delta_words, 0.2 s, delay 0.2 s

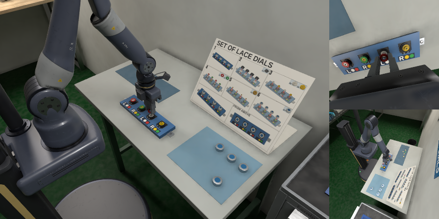R -101 650 759, 0 100 1, 65 1 -76, 25. Base. Camera 710, -4 65 76, 100 6 0

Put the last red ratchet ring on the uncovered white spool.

R down 18 away 1 close 4 B500500500
